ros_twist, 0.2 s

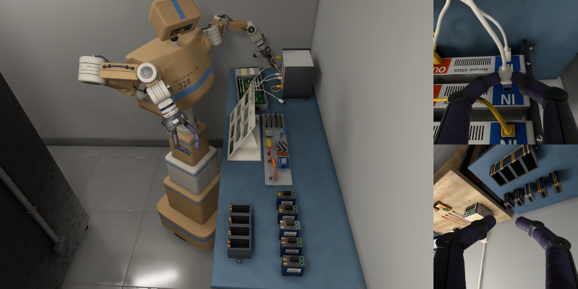R 432 -416 449, 56 -5 -83, 9 100 0, 25, tips 0 -21 146, 0 21 146. L 174 754 143, 47 25 -85, -49 87 -2, 10, tips 0 14 146, 0 -13 147. Base. Camera 1014 -1004 1248, -45 57 -69, 81 58 -6

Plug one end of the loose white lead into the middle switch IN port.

right_twist: {linear: {x: 0.000, y: 0.000, z: 0.000}, angular: {x: 0.00, y: 0.00, z: 0.00}}
right_gripper: {position: 0.025}
right_thumb: {thumb_x: 0.000, thumb_y: 0.000, thumb_z: 0.000}
right_index: {index_x: 0.000, index_y: 0.000, index_z: 0.000}
left_twist: {linear: {x: 0.002, y: -0.001, z: 0.000}, angular: {x: 0.00, y: 0.00, z: 0.00}}
left_gripper: {position: 0.000}
left_thumb: {thumb_x: 0.000, thumb_y: 0.000, thumb_z: 0.000}
left_index: {index_x: 0.000, index_y: 0.000, index_z: 0.000}
cmd_vel: {linear: {x: 0.000, y: 0.000}, angular: {z: 0.00}}
